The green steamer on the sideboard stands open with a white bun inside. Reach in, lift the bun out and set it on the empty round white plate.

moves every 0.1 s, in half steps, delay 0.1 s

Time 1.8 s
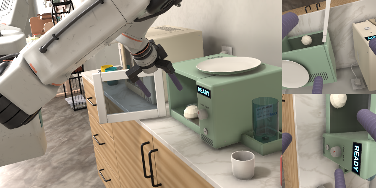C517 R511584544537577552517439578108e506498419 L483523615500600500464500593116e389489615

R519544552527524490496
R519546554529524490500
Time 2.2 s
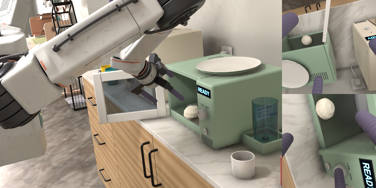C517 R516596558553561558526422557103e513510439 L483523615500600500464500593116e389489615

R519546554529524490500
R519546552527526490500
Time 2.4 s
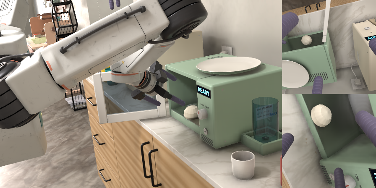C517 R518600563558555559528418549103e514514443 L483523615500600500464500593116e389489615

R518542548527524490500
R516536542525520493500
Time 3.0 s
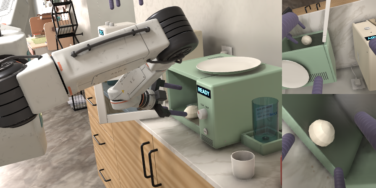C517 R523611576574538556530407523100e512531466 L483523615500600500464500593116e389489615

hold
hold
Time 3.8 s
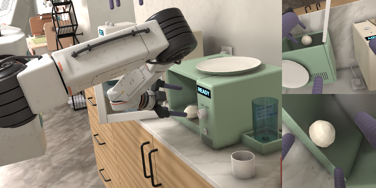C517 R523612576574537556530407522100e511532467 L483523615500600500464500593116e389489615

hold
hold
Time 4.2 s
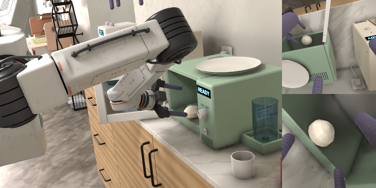C517 R523611576574537556530407522100e511533467 L483523615500600500464500593116e389489615

R529516518
R540522527
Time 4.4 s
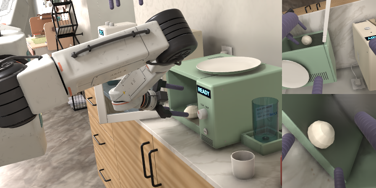C517 R525612577574537556530407522100e511533467 L483523615500600500464500593116e389489615

R544524530
R544522528500498500496
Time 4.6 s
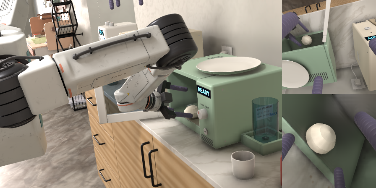C517 R529615580574537556530407522100e511537469 L483523615500600500464500593116e389489615

R538516525
R531510522500500500494
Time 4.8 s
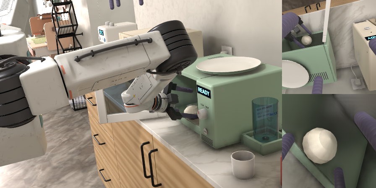C517 R534618584574538556530407523100e511540470 L483523615500600500464500593116e389489615

R522506515
R515504510
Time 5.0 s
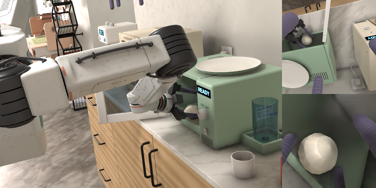C517 R538620587574538556530407523094e511543471 L483523615500600500464500593116e389489615

R508500503
hold
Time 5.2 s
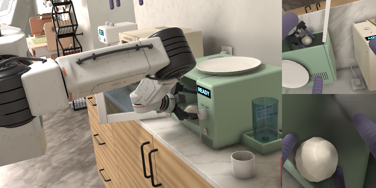C517 R540620589574538555530407523094e511544471 L483523615500600500464500593116e389489615

hold
R498496498500500500474
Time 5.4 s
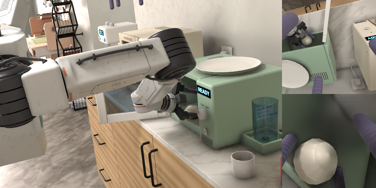C517 R541620589574538556530407523094e511544471 L483523615500600500464500593116e389489615

hold
R500498498
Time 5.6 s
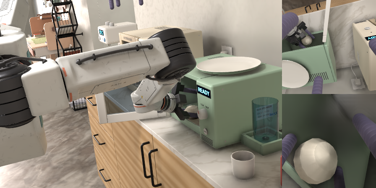C517 R540620589574538555530407523090e511544471 L483523615500600500464500593116e389489615

hold
hold
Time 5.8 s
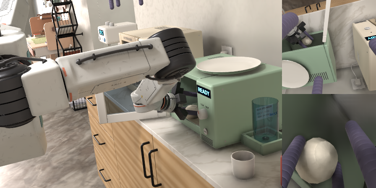C517 R541620589574538555530407523068e511544471 L483523615500600500464500593116e389489615

hold
R491490493
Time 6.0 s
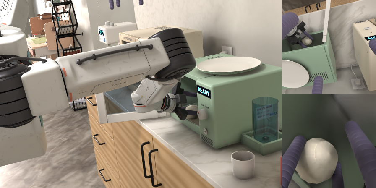C517 R541620589574538555530407523068e511544471 L483523615500600500464500593116e389489615

R482482484502498498500
R464480471e506484485
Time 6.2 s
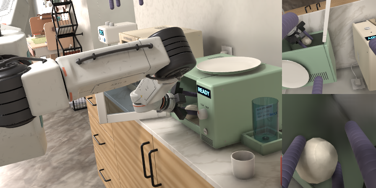C517 R539619588574538556530407523068e511543471 L483523615500600500464500593116e389489615

R446480457e504478487
R433474448e502466488
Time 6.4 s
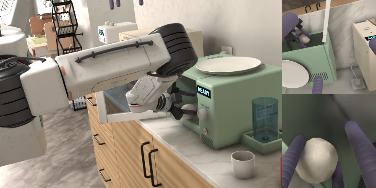C517 R533617583574537557529407523068e512539468 L483523615500600500464500593116e389489615

R428466443500502500500e500456488
R442444445e501448480
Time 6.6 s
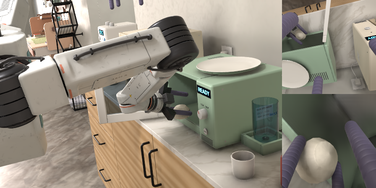C517 R527614578574537557529407522068e512537468 L483523615500600500464500593116e389489615

R464420454
R486404468
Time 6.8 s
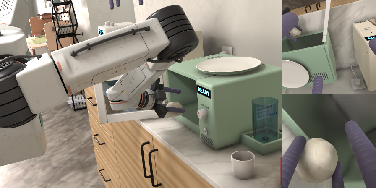C517 R521607573574537556529407522068e512531465 L483523615500600500464500593116e389489615

R501398476
R508394481
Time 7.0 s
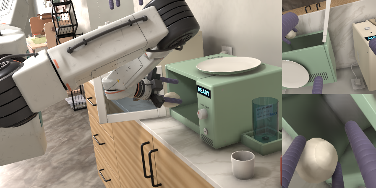C517 R521597569574537556529407522068e512523461 L483523615500600500464500593116e389489615

R512394482
R518396483
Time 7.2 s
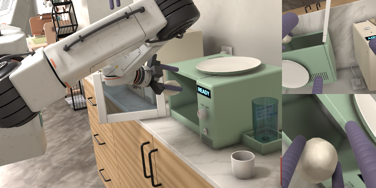C517 R522585568574537556529407522068e512516455 L483523615500600500464500593116e389489615

R528400486e499468444
R549412491
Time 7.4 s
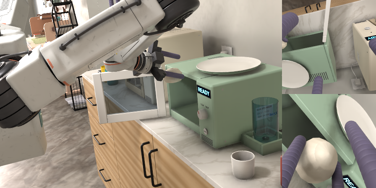C517 R525571566574537556529407523068e511509446 L483523615500600500464500593116e389489615

R572428496
R589454504
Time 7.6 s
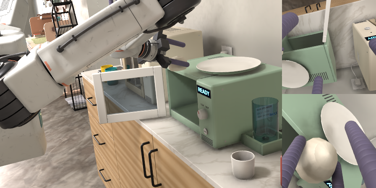C517 R533563566574537556529407523068e511507441 L483523615500600500464500593116e389489615

R596480509
R599500513
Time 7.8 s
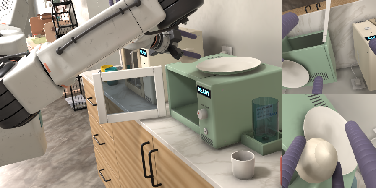C517 R541561567574537556530407523068e512508439 L483523615500600500464500593116e389489615

R599508513
R588514510e517544504
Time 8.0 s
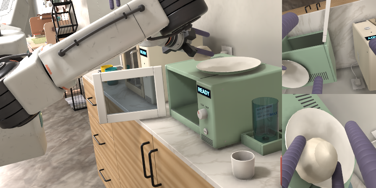C517 R556562569574537556530407523068e514513439 L483523615500600500464500593116e389489615

R572512509e513540508
R551508505e509530507
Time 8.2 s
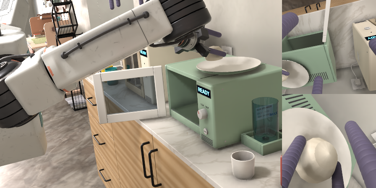C517 R562563570574538556530407523068e515515439 L483523615500600500464500593116e389489616

R529504502
R510500499
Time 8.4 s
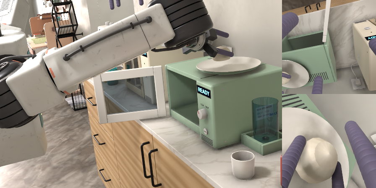C517 R568564571574537556530407523068e515518439 L483523615500600500464500593116e389489615

R500498498
hold
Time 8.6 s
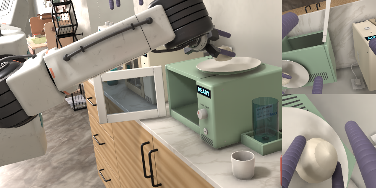C517 R568564571574537556529407522068e516519440 L483523615500600500464500593116e388489615

hold
R506506501
R513514506
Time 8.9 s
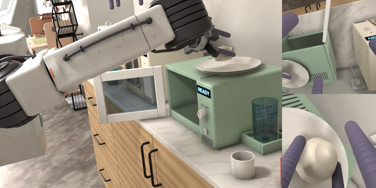C517 R568564571574537556529407522068e516519440 L483523615500600500464500593116e388489615

R520524512
R522534515
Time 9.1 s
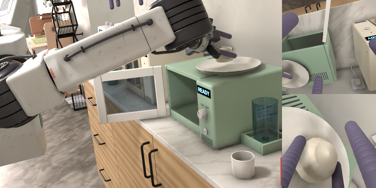C517 R571567573574537556529407522068e516522442 L483523615500600500464500593116e389489615

R513532510
R504520501500500500500
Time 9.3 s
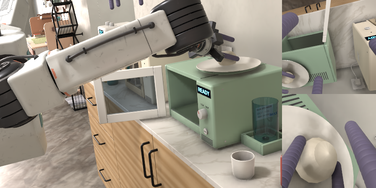C517 R573571575574537556530407522068e517524444 L483523615500600500464500593116e389489615

R499508496
hold
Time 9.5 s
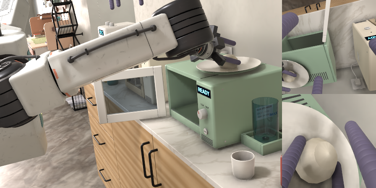C517 R574573575574537556530407523068e517525444 L483523615500600500464500593116e389489615

R497498496
hold
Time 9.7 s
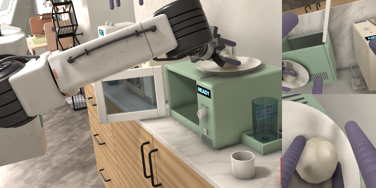C517 R573573575574537556530407523068e517525444 L483523615500600500464500593116e388489615

R498498498500500500520
hold
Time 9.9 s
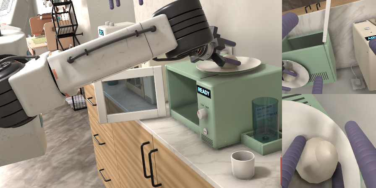C517 R573573575574537556530407523068e517525444 L483523615500600500464500593116e388489615

hold
hold
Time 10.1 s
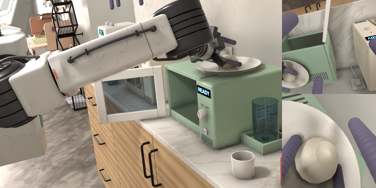C517 R573573575574537556530407523088e517525444 L483523615500600500464500593116e389489615

R497496496500500500503
R493492493
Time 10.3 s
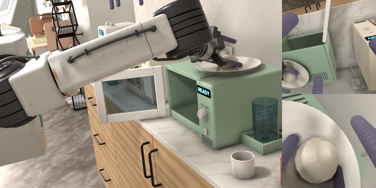C517 R573573575574537556530407523088e517525444 L483523615500600500464500593116e389489615

R488486487500500500506
R477478479
